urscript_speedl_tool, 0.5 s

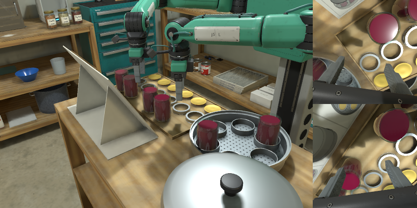R -85 409 976, 0 100 0, 15 0 99, 79. L 62 408 814, 1 100 0, 15 0 99, 79. Base. Camera 1326, -2 49 87, 100 5 0

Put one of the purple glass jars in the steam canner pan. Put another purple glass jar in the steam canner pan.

speedl(in_tool([0.116, 0.128, 0.005, 0.00, 0.00, 0.00]), a=5) # right
rq_move(71) # right
speedl(in_tool([0.124, 0.048, 0.008, 0.02, 0.00, 0.00]), a=5) # left
rq_move(71) # left
set_base([0.000, 0.000, 0.000])
